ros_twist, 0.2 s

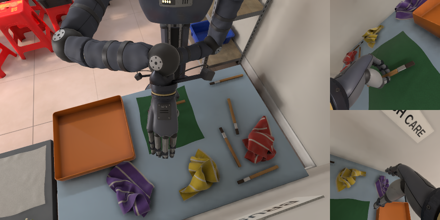R 611 -14 323, 0 0 -100, 100 0 0, 96, tips 15 -12 123, 21 106 124, 4 106 125, -13 107 122, -28 104 102. L 367 -37 42, 0 0 -100, -91 -40 0, 9, tips 15 -34 124, 24 -56 126, 6 -58 125, -10 -42 56, -22 -41 51. Base. Camera 797 -7 847, -45 -4 -89, -3 100 -3

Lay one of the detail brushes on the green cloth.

right_twist: {linear: {x: 0.000, y: 0.000, z: 0.000}, angular: {x: 0.00, y: 0.00, z: 0.00}}
right_gripper: {position: 0.096}
right_thumb: {thumb_x: 0.000, thumb_y: 0.000, thumb_z: 0.000}
right_index: {index_x: 0.000, index_y: 0.000, index_z: 0.000}
right_middle: {middle_x: 0.000, middle_y: 0.000, middle_z: 0.000}
right_ring: {ring_x: 0.000, ring_y: 0.000, ring_z: 0.000}
right_little: {little_x: 0.000, little_y: 0.000, little_z: 0.000}
left_twist: {linear: {x: -0.004, y: -0.010, z: -0.028}, angular: {x: 0.00, y: 0.01, z: 0.06}}
left_gripper: {position: 0.000}
left_thumb: {thumb_x: 0.000, thumb_y: 0.000, thumb_z: 0.000}
left_index: {index_x: 0.000, index_y: 0.000, index_z: 0.000}
left_middle: {middle_x: 0.000, middle_y: 0.000, middle_z: 0.000}
left_ring: {ring_x: 0.000, ring_y: 0.000, ring_z: 0.000}
left_little: {little_x: 0.000, little_y: 0.000, little_z: 0.000}
cmd_vel: {linear: {x: 0.000, y: 0.000}, angular: {z: 0.00}}
